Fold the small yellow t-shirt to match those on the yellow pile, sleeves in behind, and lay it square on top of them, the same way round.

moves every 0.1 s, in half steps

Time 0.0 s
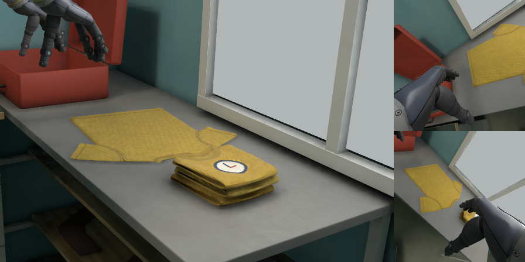C519 R433561536500600500569500572096t515488623i521606624m504606625r487607622l472604602e359548542 L397575623500600500431500428096t515512623i521394624m504394625r487393622l472396602e324571577

R498500498 L498498498
B503500498
B511499493
B521498486
B531497480
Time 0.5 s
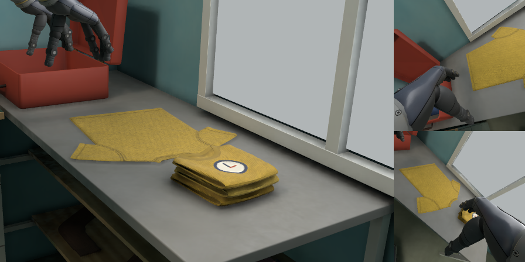C519 R438560536500600500571500570096t515488623i521606624m504606625r487607622l472604602e363548544 L404574624500600500429500430096t515512623i521394624m504394625r487393622l472396602e329571580

R508502503 L508504503 B540496475
B547495470
B552495467
B554494466
B554494466
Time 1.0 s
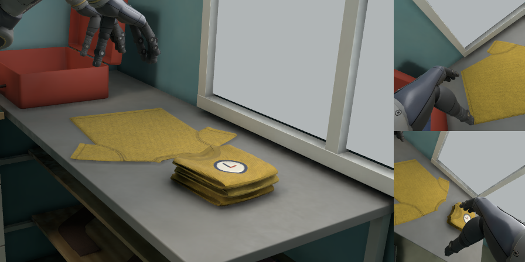C519 R463561541500600500579500561096t515488623i521606624m504606625r487607622l472604602e387548556 L440575632500600500421499439096t515512623i521394624m504394625r487393622l472396602e357571596

B552494466
B548495469
B542496473
B534497478
B525497483
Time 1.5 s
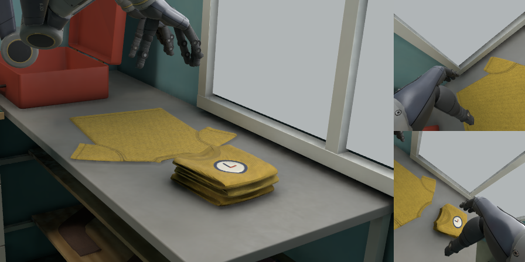C519 R483561542500600500585501553096t515488623i521606624m504606625r487607622l472604602e411548565 L470575635499600500415499448096t515512623i521394624m504394625r487393622l472396602e385571607

B515498490
hold
hold
hold
hold
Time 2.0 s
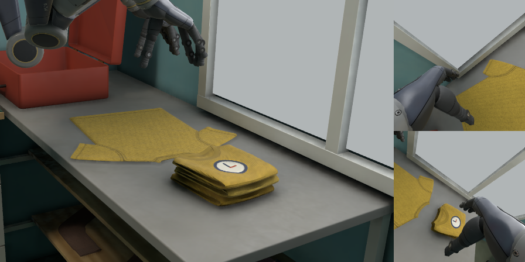C519 R484560541500600500586500552096t515488623i521606624m504606625r487607622l472604602e415548566 L472575634500600500414500449096t515512623i521394624m504394625r487393622l472396602e390571609

hold
hold
hold
hold
hold
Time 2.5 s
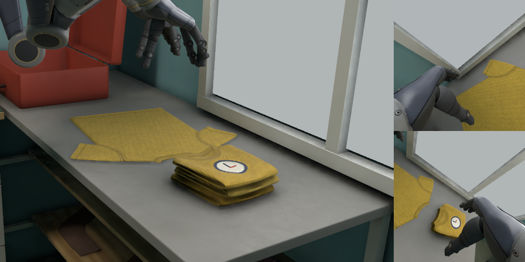C519 R485561541500600500586500552096t515488623i521606624m504606625r487607622l472604602e415548566 L473575634500600500414500449096t515512623i521394624m504394625r487393622l472396602e390571609

hold
R498502500 L500502500
R500512500e500512500 L500512500e502512500
R500528498e504530501 L498528498e502530500
R498542498e500542500 L498542498e500542500
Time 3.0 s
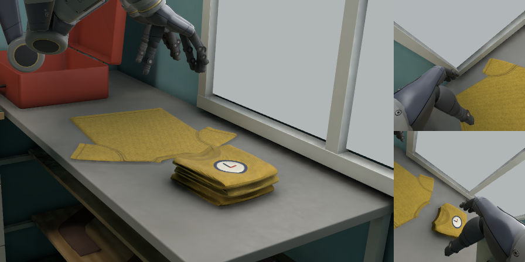C519 R485565541500600500586500552096t515488623i521606624m504606625r487607622l472604602e415551566 L473580634500600500414500449096t515512623i521394624m504394625r487393622l472396602e390574609

R498550498e494546497 L498548498e496544499
R498548500e492544497 L498548500e496542499
R498540500e498540500 L498540500e500540500
R498526498e511536506 L498524500e509536504
R498510498 L498508498
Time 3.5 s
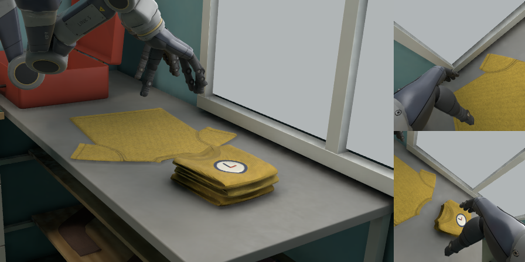C519 R485576541500600500586500552096t515488623i521606624m504606625r487607622l472604602e415563566 L473590635500600500414500448096t515512623i521394624m504394625r487393622l472396602e390585609

hold
hold
hold
hold
R500500502t500501500i500499500r500498500l500499501 L500500502t500499500i500501500r500502500l500501501
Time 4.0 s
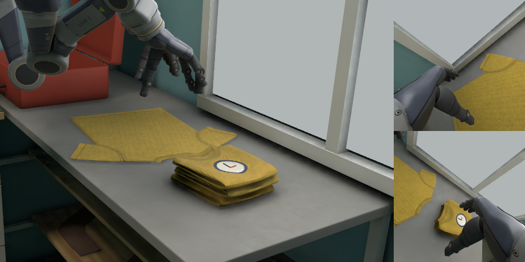C519 R485575541500600500586500552096t515488623i521606624m504606625r487607622l472604602e415563566 L473590634500600500414500449096t515512623i521394624m504394625r487393622l472396602e390586609

R501500508t500509502i500496501m500498500r500496500l500497502 L499500504t500492502i500504501m500502500r500505500l500503502
R501502516t500503501i500498501m500497500r500497500l500498501 L496500509t500497501i500502501m500503500r500503500l500502501
R500502522t500511503i500493502r500495500l500496502 L496500513t500489503i500507502r500505500l500504502
R503502529t500518503i500489503m500495501 L495502517t500479503i500512503m500505501
R506504536t500504500i500495500m500495500r500495500l500498501 L496502522t500496500i500505500m500505500r500505500l500503501
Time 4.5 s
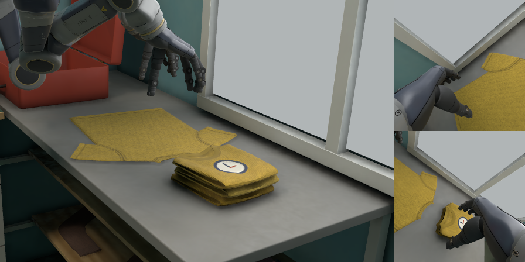C519 R486576547500600500586500552080t515503627i521596627m504602626r488600622l472597606e411563566 L472590638500600500414500449079t515496627i521405627m504398626r488400622l472403606e390586609

R507506542t500497498i500499499 L496504524t500503498i500501499r500504500
R508508548t500492497m500496499r500495500l500499500 L497504526t500509497i500498498m500504499r500505500l500501500
R509510552t500498499i500499499m500495500r500497500 L495506530t500502499i500501499m500505500
R510512557t500507501i500496500m500497500r500495500l500498501 L494506532t500496500i500502500m500502500r500505500l499500500
R512514559t500504500i500498500m500497500r500497500 L494508532t500479501i500510501m500506500l499499500
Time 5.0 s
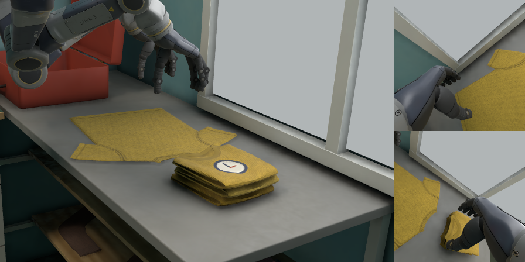C519 R489579562499600500586501552078t515501625i521594626m504595625r488594622l473593608e403562564 L471592646500600500414499449079t515499625i521406625m504404625r488407622l473408608e390586611

R514516561500502500500t500507500i500497500r500495500l499499500e481490503 L496510534500502500500t500496500i500505500m500505500r500505500l499501500
R515518564t501519500i500490501m500494500r500497500e487488506 L496514534t500499500m500505500
R517520566t500503500i500496500r500495500l500497501e493492505 L496514532t500501499i500500499r500505500l500503501
R519522566i500497499m500495500r500497500l500498501e499496504 L496516532t501483498i500508500m500505500
R521522567t500501499i500499499r500495500l500496501e505494507 L496516532t500498499i500505500m500505500r500505500l500504501
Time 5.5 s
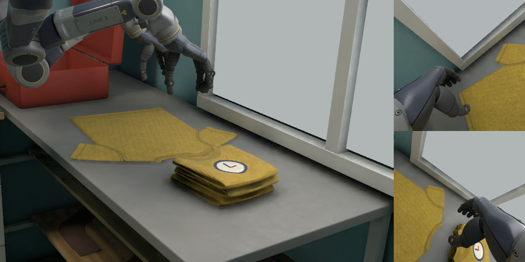C519 R493585580499600499586501551065t515508625i521588625m504589625r488588622l472591609e400559565 L470597656499600499414499449057t516485624i521415625m504412625r488413622l472410609e389585613

R523524567t501516498i500493500m500496500r500497500e509494508 L497518528t500501500m500505500
R523526565502502498500t500502499i500495500m500495500r500496500l500495500e513494508 L497520528t500499500i500502500m500502500r500505500l500505500
R525528563t499497500i500497500m500495500r500497500e516494511 L497522526t500489499i500506500m500502500
R525528563t499499500i500498500m500499500r500495500l500496500 L500522522502502498500t500497500i500505500m500505500r500505500l500504500
R529528564t500508500i500496500m500499500 L500522520l500503500
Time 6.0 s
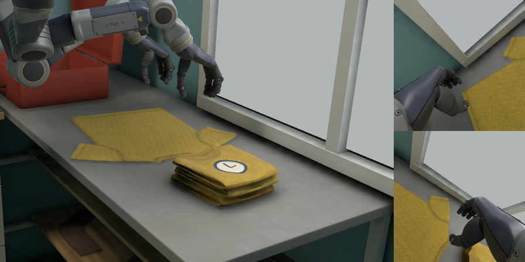C519 R500592599499600500587501550053t515515624i521582625m504584625r488582622l472584609e404557568 L470603664500600500413500450047t515482624i521421625m504417625r488419622l472417609e389585614

R531530564t500503500m500495500r500495500l500496500 L499522518t500502501i500503500m500505500r500505500l500505500
R534534563i500497500m500495500 L501522516500500500500m500505500
R532534560t500499500i500496500m500495500r500496500l500496500 L501522514t500494500i500503500m500501500r500505500l500505500
R531536556500502498500i500497500m500495500l500497500 L502522513t501480496i500511498m500505499l500503500
R528538550t500507500i500497500m500499500r500497500l500497500e539490511 L500524510t500496500i500505500m500505500r500505500l500504500
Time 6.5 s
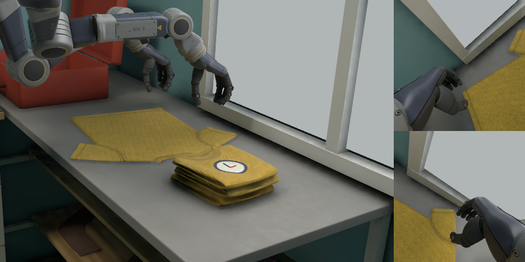C519 R509602616500600499587500550044t515518624i521576625m504577625r488577622l472579609e415556572 L471609668500600500413500450032t516473623i521429625m504423625r488425622l472424609e389585614

R522538538t500502500i500498500m500497500l500498500 L501526508l500503500
R517536529t500508499i500495500m500498500 L501526506t499506502i500499501m500504501r500503500l500503500
R515538521t501518496i500489498m500493499 L501526504500502500500t500499500i500501500m499500500
R509538516t500498500i500501500m500498500 L501524504t500490498i500505499m500501499
R506536509i500504500 L501520504t500500499i500501500m500502500
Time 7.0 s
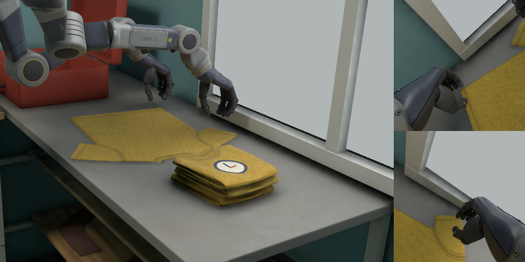C519 R513613624500600500587500549028t515529623i521570625m504573625r488575622l472577609e422556572 L471617670500600500413500451027t515472624i521432625m504427625r488429622l472427609e388586614

R505536505 L500518502t500503500
R504532503 L500514500
R502524502 L500512500i500499500
R500516500 L500508500
R500510498 L500504498
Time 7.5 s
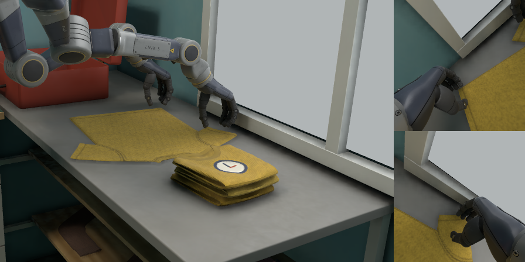C519 R514620625500600500587500549039t515520624i521575625m504574625r488575622l472577609e426558571 L471621671500600500413500451032t515477624i521430625m504430626r488429622l472427609e388586614

hold
hold
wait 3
R499498496 L498496498
L499496496
R497498495
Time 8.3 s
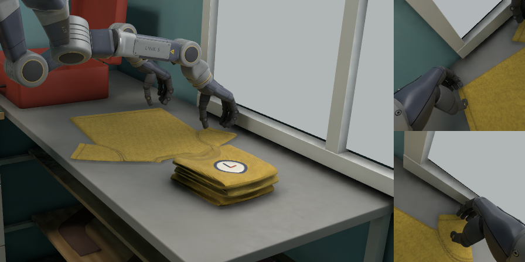C519 R514620625500600500587500549039t515520624i521575625m504574625r488575622l472577609e426558571 L471620671500600500413500451032t515477624i521430625m504430626r488429622l472427609e387586614

hold
hold
R500500498 L498500498
R500504500 L500504500
R500506500 L500508500
R502510498 L500508498
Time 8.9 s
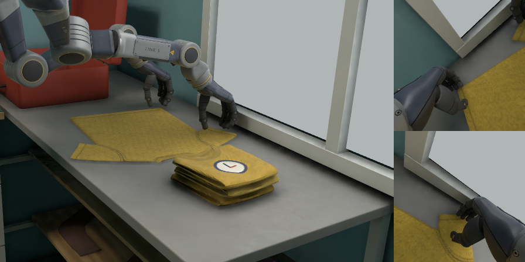C519 R514622625500600500587500549039t515520624i521575625m504574625r488575622l472577609e426558570 L471621671500600500413500451032t515477624i521430625m504430626r488429622l472427609e387586614

R502510498 L500510498
R502512498 L502512498
R502512498 L502512498
R502510498 L502510498
R500506500 L500506500
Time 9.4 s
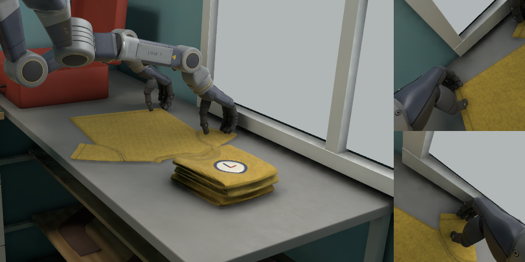C519 R515625625500600500587500549039t515520624i521575625m504574625r488575622l472577609e428559570 L472625671500600500413500451032t515477624i521430625m504430626r488429622l472427609e387586614

R500504498 L500504500
hold
hold
R496502497t500502500i500497500m500498500r500497500l500497500 L498502498t500498500i500502500m500502500r500502500l500502500
R495504495t501511499i500495500r500494500l500494500 L497502495t501489498i500505499m500503499r500506500l500507500
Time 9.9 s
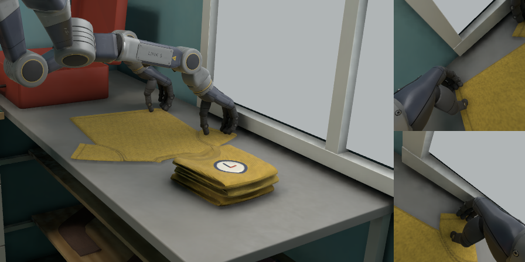C519 R515625625500600500587500549039t515520624i521574625m504574625r488575622l472577609e428559570 L472625671500600500413500451032t515477624i521430625m504430625r488429622l472427609e387586614

R495504495t502526493i500487497m500493498 L495502495t502474493i499513497m500507498r500506500
R495502495t504540484i499480494m500489496r500495500l500496500e497496504 L495502495t504461484i499520493m500511496r500505500
R495502495t504537483i499479494m500487497r500496500l500496500 Lt504465483i499520493m500512496r500504500l500504500
R495500495t503522489m500490498r500495500l500495500 L496498497t503478488i500515494m500510497r500505500l500504500
R493498495t502515493i500485496m500493499r500495500l500494500 L494498497t503481490m500506499r500505500l500505500
